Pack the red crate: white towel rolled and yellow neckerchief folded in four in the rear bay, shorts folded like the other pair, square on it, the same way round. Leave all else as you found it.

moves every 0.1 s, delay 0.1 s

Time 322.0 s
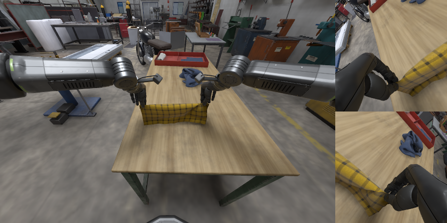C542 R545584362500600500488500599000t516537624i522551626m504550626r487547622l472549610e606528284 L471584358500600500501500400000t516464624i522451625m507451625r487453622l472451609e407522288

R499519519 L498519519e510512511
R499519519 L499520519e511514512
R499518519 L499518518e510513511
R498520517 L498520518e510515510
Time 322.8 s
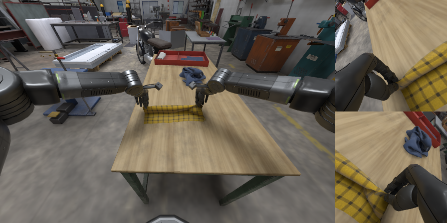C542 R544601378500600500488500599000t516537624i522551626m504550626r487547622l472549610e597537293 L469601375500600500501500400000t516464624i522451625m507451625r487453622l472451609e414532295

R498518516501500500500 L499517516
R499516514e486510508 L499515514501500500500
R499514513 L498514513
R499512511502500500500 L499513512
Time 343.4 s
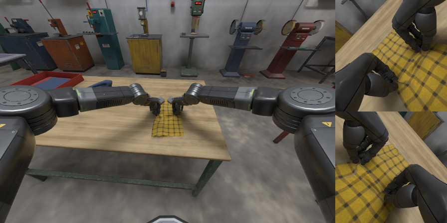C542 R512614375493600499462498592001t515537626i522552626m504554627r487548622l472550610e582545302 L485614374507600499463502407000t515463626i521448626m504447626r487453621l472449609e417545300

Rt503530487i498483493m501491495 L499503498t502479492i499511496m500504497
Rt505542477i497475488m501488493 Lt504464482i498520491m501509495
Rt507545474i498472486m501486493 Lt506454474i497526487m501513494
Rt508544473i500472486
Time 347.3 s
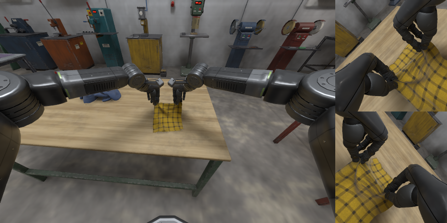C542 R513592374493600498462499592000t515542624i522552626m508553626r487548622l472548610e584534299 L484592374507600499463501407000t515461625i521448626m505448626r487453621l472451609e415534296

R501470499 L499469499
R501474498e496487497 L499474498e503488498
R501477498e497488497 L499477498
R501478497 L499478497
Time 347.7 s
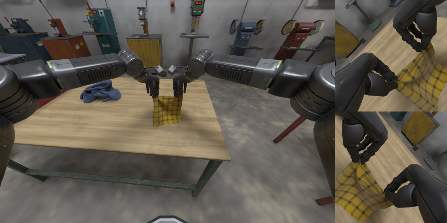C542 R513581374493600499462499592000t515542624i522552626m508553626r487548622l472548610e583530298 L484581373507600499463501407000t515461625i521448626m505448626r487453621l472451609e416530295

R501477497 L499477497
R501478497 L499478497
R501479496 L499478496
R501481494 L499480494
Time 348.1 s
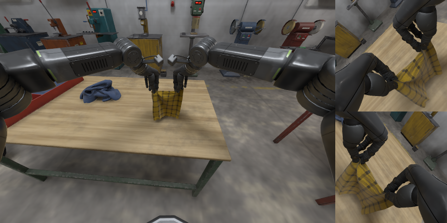C542 R513572373493600499462499592000t515542624i522552626m508553626r487548622l472548610e583526296 L484572373507600499463501407000t515461625i521448626m505448626r487453621l472451609e416526294

R501482492 L499482492
R501482491 L499482491
R501482491 L499482491
R501482491 L499482491
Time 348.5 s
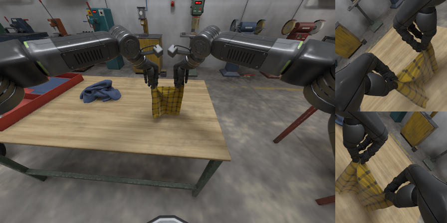C542 R513565371493600499462499592000t515542624i522552626m508553626r487548622l472548610e583523295 L484565370507600499463501407000t515461625i521448626m505448626r487453621l472451609e416523292

R501485492 L499485492
hold
hold
hold
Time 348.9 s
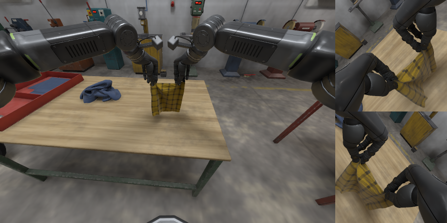C542 R513560368493600499462499592000t515542624i522552626m508553626r487548622l472548610e584521294 L484560368507600499463501407000t515461625i521448626m505448626r487453621l472451609e415521291

hold
hold
hold
hold
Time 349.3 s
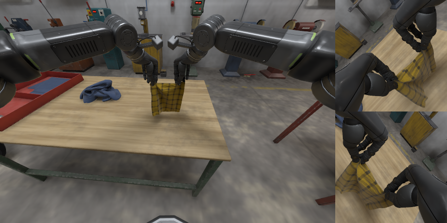C542 R513560368493600498462499592000t515542624i522552626m508553626r487548622l472548610e584521293 L484560367507600499463501407000t515461625i521448626m505448626r487453621l472451609e415521291

hold
hold
R501491499e496495499 L499491499e503495499
R501483499 L499483499e505492498
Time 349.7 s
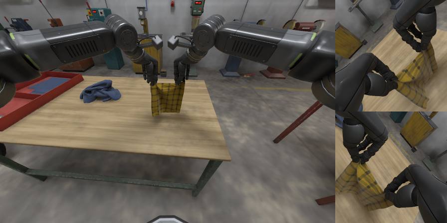C542 R513560368493600498462499592000t515542624i522552626m508553626r487548622l472548610e584521293 L484560367507600499463501407000t515461625i521448626m505448626r487453621l472451609e415521291

R501478499 L499478499
R500480498 L499480499
R501487499 L499487500
R501494500
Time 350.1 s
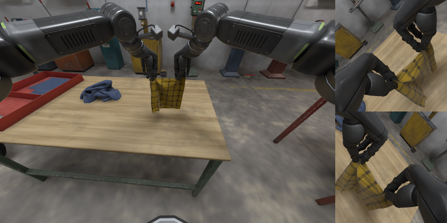C542 R513553368493600498462499592000t515542624i522552626m508553626r487548622l472548610e583518293 L484553368507600499463501407000t515461625i521448626m505448626r487453621l472451609e416518290

hold
hold
hold
hold
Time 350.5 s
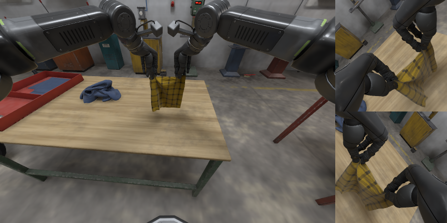C542 R513552368493600498462499592000t515542624i522552626m508553626r487548622l472548610e582517292 L484552368507600498463501407000t515461625i521448626m505448626r487453621l472451609e417518290

B500502500
B500505500
B500509499
B500513498
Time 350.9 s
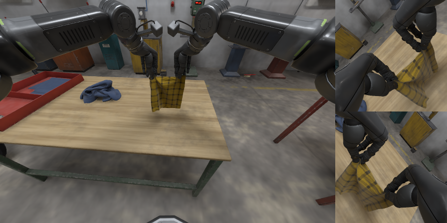C542 R513552368493600498462499592000t515542624i522552626m508553626r487548622l472548610e581517292 L484552368506600498463501407000t515461625i521448626m505448626r487453621l472451609e416518290

B500518498
B500522498
B500526498
B500530497
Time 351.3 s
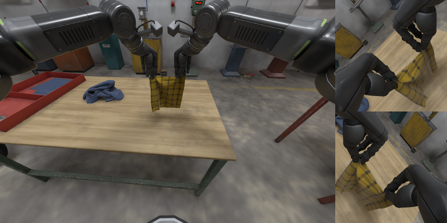C542 R513552368493600498462499592000t515542624i522552626m508553626r487548622l472548610e582517293 L484552368506600498463501407000t515461625i521448626m505448626r487453621l472451609e416518290

B500533496
B500537496
B500541496
B500545496
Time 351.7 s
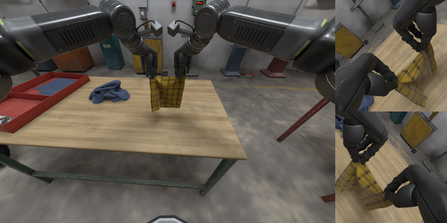C542 R513552368493600498462499592000t515542624i522552626m508553626r487548622l472548610e580517292 L484552368506600499463501407000t515461625i521448626m505448626r487453621l472451609e415518290

B500548495
B500551495
B500554494
B500557494
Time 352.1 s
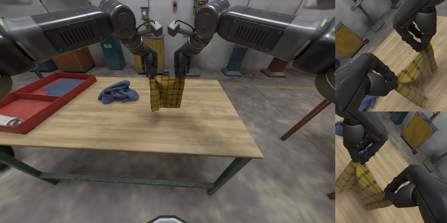C542 R513552368493600498462499592000t515542624i522552626m508553626r487548622l472548610e582517293 L484552368507600499463501407000t515461625i521448626m505448626r487453621l472451609e417518290

B500559494
B500561494
B501564493
B501566493
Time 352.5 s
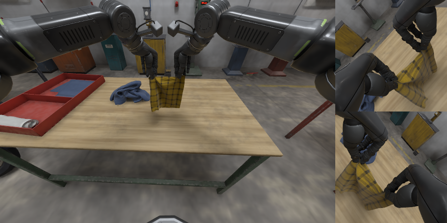C542 R513552368493600498462499592000t515542624i522552626m508553626r487548622l472548610e582517293 L484552368506600499463501407000t515461625i521448626m505448626r487453621l472451609e416518290

B500568493
B500570493
B500572493
B500572493
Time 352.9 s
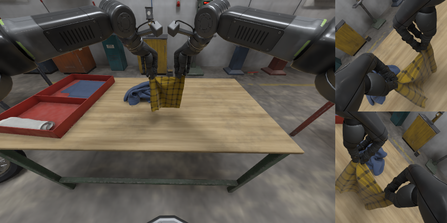C542 R513552368493600498462499592000t515542624i522552626m508553626r487548622l472548610e582517292 L484552368506600498463501407000t515461625i521448626m505448626r487453621l472451609e417518290

B500572493
B501574492
B501574492
B500575492
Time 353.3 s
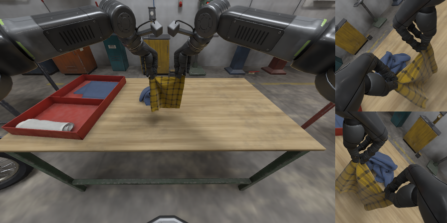C542 R513552368493600498462499592000t515542624i522552626m508553626r487548622l472548610e582517293 L484552368507600499463501407000t515461625i521448626m505448626r487453621l472451609e417518290

B500575492
B500574492
B500573493
B500574493
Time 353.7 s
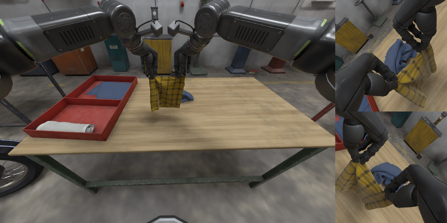C542 R513552368493600498462499592000t515542624i522552626m508553626r487548622l472548610e579517292 L485552368507600499463501407000t515461625i521448626m505448626r487453621l472451609e414518290

B501572493
B501571493
B500570493
B500568493
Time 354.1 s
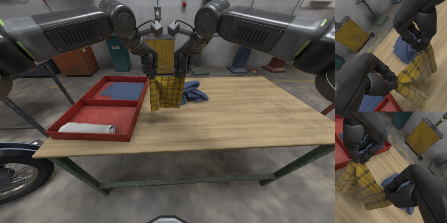C542 R513552368493600498462499592000t515542624i522552626m508553626r487548622l472548610e582517293 L484552368507600499463501407000t515461625i521448626m505448626r487453621l472451609e417518290

B500566493
B500563493
B500561493
B500559494
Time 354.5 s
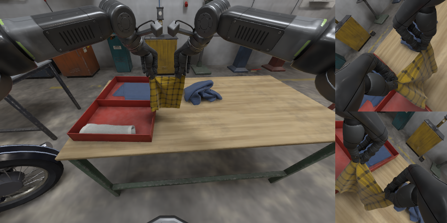C542 R513552368493600498462499592000t515542624i522552626m508553626r487548622l472548610e579517292 L484552368507600499463501407000t515461625i521448626m505448626r487453621l472451609e414518290

B500557494
B500554495
B501551495
B501548495
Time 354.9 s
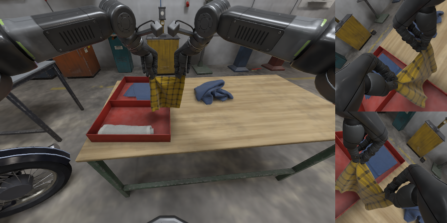C542 R513552368493600498462499592000t515542624i522552626m508553626r487548622l472548610e583517293 L484552368507600498463501407000t515461625i521448626m505448626r487453621l472451609e417518290

B500543495
B500539496
B500537496
B500533497
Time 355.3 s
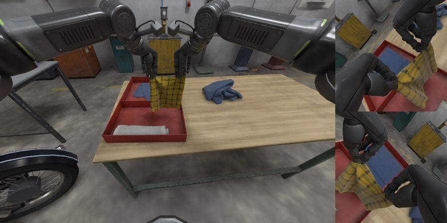C542 R513552368493600498462499592000t515542624i522552626m508553626r487548622l472548610e583517292 L485552368507600498463501407000t515461625i521448626m505448626r487453621l472451609e417518290

B500530497
B500525498
B500521498
B500517498
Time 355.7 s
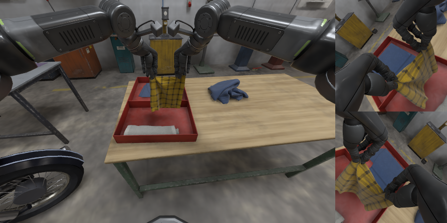C542 R513552368493600498462499592000t515542624i522552626m508553626r487548622l472548610e581517292 L484552368507600499463501407000t515461625i521448626m505448626r487453621l472451609e416518290

B500513498
B500509499
hold
hold
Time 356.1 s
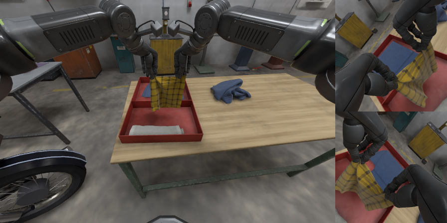C542 R513552368493600498462499592000t515542624i522552626m508553626r487548622l472548610e582517292 L485552368507600498463501407000t515461625i521448626m505448626r487453621l472451609e417518290

hold
hold
hold
hold
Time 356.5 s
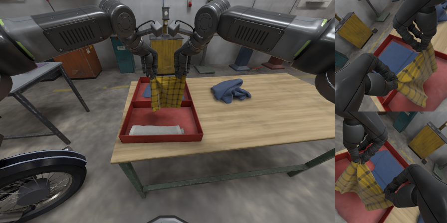C542 R513552368493600498462499592000t515542624i522552626m508553626r487548622l472548610e582517292 L484552368507600498463501407000t515461625i521448626m505448626r487453621l472451609e417518290

R499499499 L499499499
R500499499 L500499499
hold
hold
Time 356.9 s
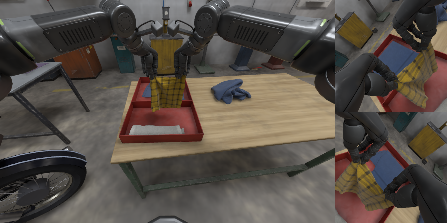C542 R513552368493600498462499592000t515542624i522552626m508553626r487548622l472548610e582517293 L484552368507600499463501407000t515461625i521448626m505448626r487453621l472451609e417518290

hold
hold
hold
hold
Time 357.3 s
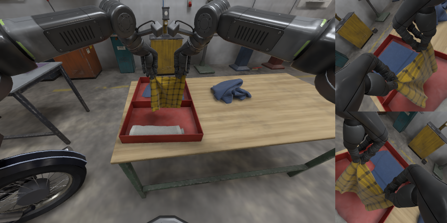C542 R513552368493600498462499592000t515542624i522552626m508553626r487548622l472548610e582517293 L485552368507600499463501407000t515461625i521448626m505448626r487453621l472451609e417518290

hold
R499499513504500500500 L498499513504500500500
R497500527509499500500 L496500527509499500500
R496501536511499500500 L495501535511499500500
R496502536511499500500 L495502536511499500500
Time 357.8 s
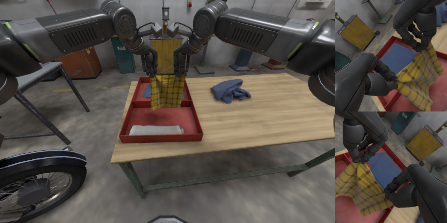C542 R512552374493600504461494592000t515542624i522552626m508552626r487548622l472548610e580519294 L484552373507600504464506407000t515461625i521448626m505448626r487453621l472451609e418519292

R496501536512499500500e481510510 L496500536512499500500e513509510
R496501535512499500500 L496501535512499501500e514510509
R498502536514499500500m497487493 L497503535514499501500e514511510
R499506536516500500500 L498507536516499500500e511514510
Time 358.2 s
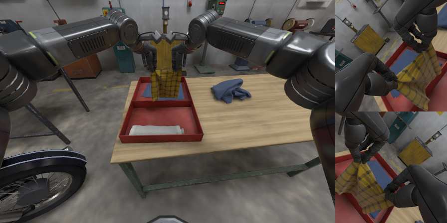C542 R510553389493598519460480590000t515542624i522551626m508552626r487548622l472548610e573523298 L482553388506598519465520409000t515461625i521448626m505448626r487453621l472451609e423522295

R500508537517500500500 L499508537517500500500e511515509
R499509535516500500500 L498509535516500500500
R500514525511500500500 L499513525511500501500
R500513514506500501500 L499513514
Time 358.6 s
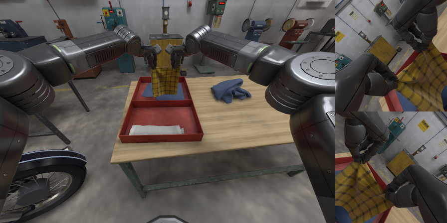C542 R510555403493593536460464584000t515542624i522551626m507552626r487548622l472548610e568529301 L482555402506593537465537414000t515461625i521448626m505448626r487453621l472451609e427528298

R501515506503500501500 L500515506503500500500
R501516503 L500516503
R501515498500500499500 L500515498499500500500
R500513493497500499500 L500513493497500500500
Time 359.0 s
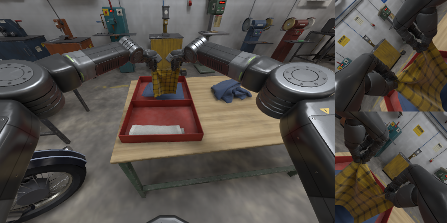C542 R509561409492590543460457581000t515541624i522551626m507552626r487548622l472548610e566534302 L481561408505590544465543417000t515461625i521448626m505448626r487453621l472451609e429532299

R501511490495501500500 L500511490496500500500
R501510488495501500500e503500499 L500510488495500500500
R501509482494500500500e508494496 L500509482493500500500
R501506476493500500500e512493496 L500506476492499500500
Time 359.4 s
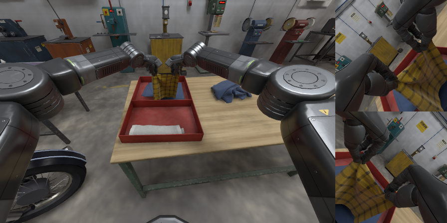C542 R510568406493592539460462583000t515541624i522551626m507552626r487548622l472548610e568534302 L482568405505592539465539415000t515461625i521448626m505448626r487453621l472451609e427533299

R501506472491500500500e513494496 L500506472491500500500
R502505471491500500500 L500505471492500500500
R501507470492500500500 L500507470492500500500
R501508468493500499500 L500508469493500500500
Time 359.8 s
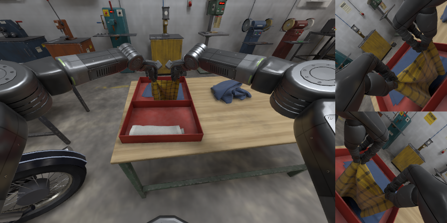C542 R510571396492596528460471587000t515542624i522551626m507552626r487548622l472548610e574531301 L482571395506596529465529411000t515461625i521448626m505448626r487453621l472451609e421531297

R502508467493500499500 L501509467493500500500e486492493
R502509467494500500500 L501509467494500500500
R501511469495500500500e515495494 L501510469495500500500
R501514472496500500500e512497494 L501514471496500500500
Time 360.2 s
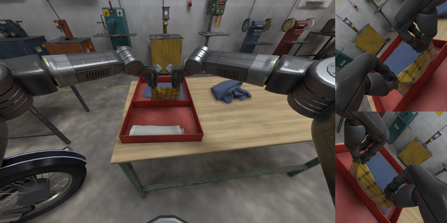C542 R510575384493598520460479589000t515542624i522551626m507552626r487548622l472548610e581528298 L482575383506598520465521409000t515461625i521448626m505448626r487453621l472451609e415527294

R501516473497499500500e511498495 L500516473497500500500
R501517474497499500500 L500517474497500500500
R501518478 L500519478
R501520481 L501519481
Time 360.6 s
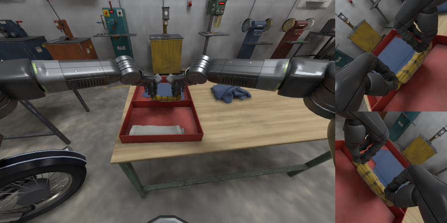C542 R510581374492598516460482590000t515542624i522551626m507552626r487548622l472548610e587527295 L482581373506598516466517408000t515461625i521448626m505448626r487453621l472451609e410527292

R501522483 L500522483
R501522484 L500522484e495505500
R501522486 L500522487
R501522489e502509502 L500522489
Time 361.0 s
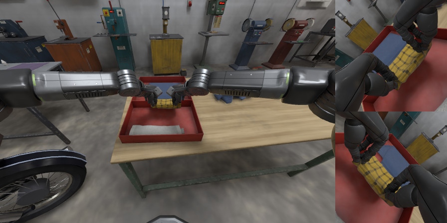C542 R511590366493599515460484590000t515542624i522551626m507552626r487548622l472548610e590530295 L483591365506599515465516408000t515461625i521448626m505448626r487453621l472451609e407530291

R501522491e499508503 L500523491
R500521492 L500521491
R500519492 L500518493
R501514494 L500514495
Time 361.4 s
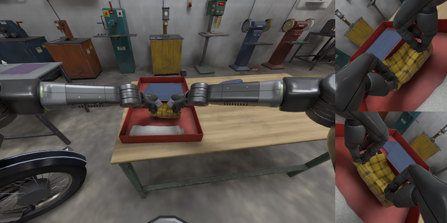C542 R511600362493599514460484590000t515542624i522551626m507552626r487548622l472548610e591534296 L483600362506599515465516408000t515461625i521448626m505448626r487453621l472451609e406534292

R501512495 L500512495
R500510496 L500510495
R500506497 L499505497
hold
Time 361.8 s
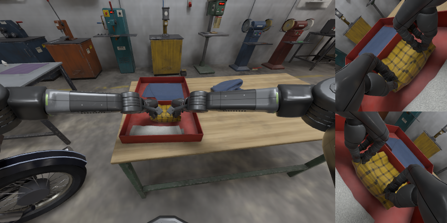C542 R511606361493599514460484590000t515542624i522551626m507552626r487548622l472548610e591537296 L483606360506599515465516408000t515461625i521448626m505448626r487453621l472451609e405537293

L500499499
hold
hold
R501500495 L500500495501500500500
R500500491501500500500 L500501491
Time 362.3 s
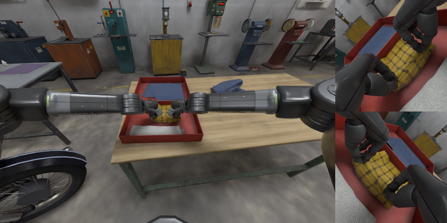C542 R511607360493599514460484590000t515542624i522551626m507552626r487548622l472548610e592538297 L483607360506599515465516408000t515461625i521448626m505448626r487453621l472451609e405538293

R500501489502500500500 L500501489501500500500
R501501489 L500501489501500500500
R501503490501501500500 L500503490
R500504491501500500500 L500504491502500500500
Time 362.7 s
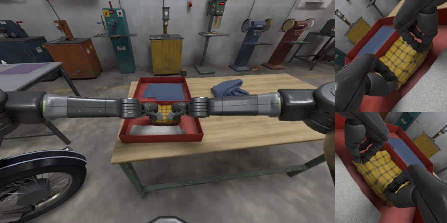C542 R511607357493598516460482590000t515542624i522551626m507552626r487548622l472548610e593539296 L483608356506598516465518408000t515461625i521448626m505448626r487453621l472451609e404539292

R500505491501500500500e501502500 L500505491
R501504491501500500500 L500504491
R501502494 L500502494
hold
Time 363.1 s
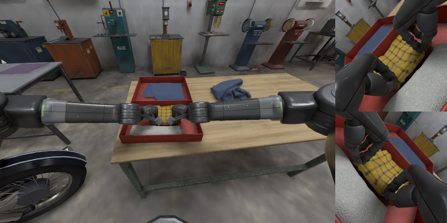C542 R511609353493598518460481590000t515542624i522551626m507552626r487548622l472548610e594540296 L483610352506598518466519408000t515461625i521448626m505448626r487453621l472451609e402541291

hold
R500499499
hold
Rt505538478i496476488m498488493r500501500l500502500 Lt505459477i497524488m499510494r500498501l500499500
R500499500t503519490i498490495m497497496r500508501l499507500 L499499500t503478489i499508496m499501497r500492501l499494501
Rt500496499i499509500m497508499r499517502l499518501 L499499501t500502498i499494499m499491499r499485501l499486501
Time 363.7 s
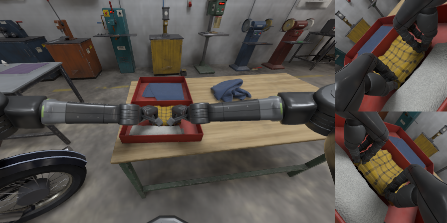C542 R511610353493598518460481590000t515542624i522552626m508553626r487548622l472550609e595540296 L483610352506598518465519408000t515460625i522447626m504448626r487452622l472450609e402541291

R501499501t500487500i499512500m498512500r500511500l500514500 L499499501t500511500i499487500m500489500r500488500l501488500
R500499501t501484501i499513499m499512501r501508499l501507499 L500498501t500514501i499488499m500490500r501492499l501491499
R500498502t500489501i500507499m499506500r501504499l501504499 L501498501i500493500m500495501r501495499l501494499e503496501
Rt500497501i500502500m499501500 L501497501t500503500i500499499m500499500r500496500
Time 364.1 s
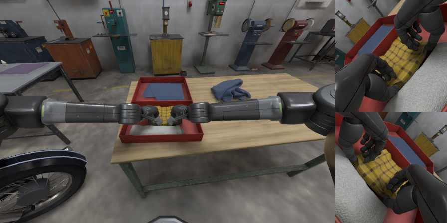C542 R511610354493598518460481590021t515529624i521565625m504565625r487563622l472564609e594540296 L483610353506598518465519408021t515470624i521435626m504435625r487438621l472436609e402541291

R500497502m500499500 L500497502
R500496501t500501500i500499500 L500496502i500501500
R500493501499500500500 L500494501499500500500
R500492501498500500500 L500492500498500500500
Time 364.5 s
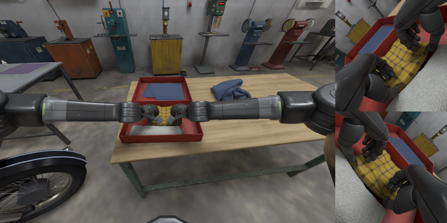C542 R511609355493598518460481590022t515528625i521565626m504565625r487565622l472567609e594540296 L483609354506598518465519408022t515471624i521435625m504435625r487435622l473433609e403540292

R500491501498500500500 L500491500498500500500
R500493500498500500500 L500493500
L500495500499500500500
hold
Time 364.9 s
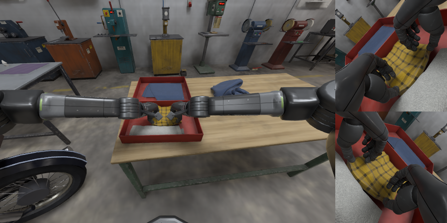C542 R511606356493599515460484590021t515529624i521565625m504565625r487565622l472567609e594537296 L483606355506599515465517408021t515471624i521435625m504435625r487435622l473433609e403538291

hold
hold
hold
R501492501498500500500 L499492501498500500500
R503485503496500499500 L498485503496500500500
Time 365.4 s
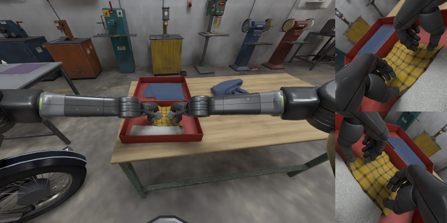C542 R511606355493599514460484590021t515529624i521565625m504565625r487565622l472567609e594537295 L483606355506599514465516408021t515471624i521435625m504435625r487435622l473433609e403537291

R503480504496500500500 L497480504496500500500
R504480503495500500500e497485497 L496481503496500500500
R506480506495502500500 L494481506495498500500
R507480510495504500500 L492480509495497500500e503487498
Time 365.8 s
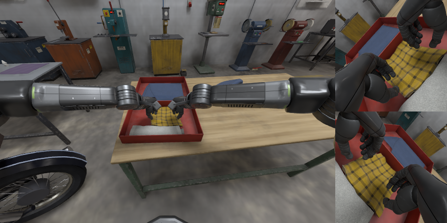C542 R513599357493599508460490591021t515529624i521565625m504565625r487565622l472567609e593532294 L481599356506599508466510407021t515471624i521435625m504435625r487435622l473433609e404533290

R508481511495505500500 L491480510495496499500
R508481511496504500500 L492481510495495499500
R506488506497503500500 L495488506
hold
